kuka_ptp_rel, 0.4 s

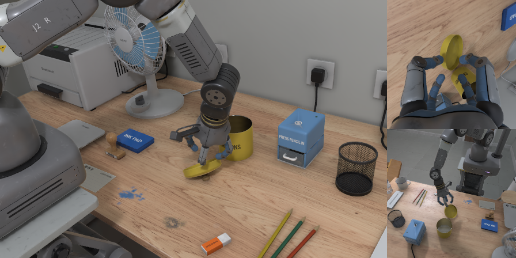R joints 34 60 93 -139 -39 91, 399 -141 104, 17 38 -91, 91 28 29, 44, tips 0 -29 123, 29 0 123, 0 28 123, -28 0 123. Torso joints 288. Camera -177 -645 628, 63 59 -51, 63 -77 -11

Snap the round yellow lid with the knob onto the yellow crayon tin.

PTP_REL {A1 -0.04, A2 4.87, A3 -2.58, A4 1.77, A5 1.79, A6 -2.41}
GRIP(44.4)
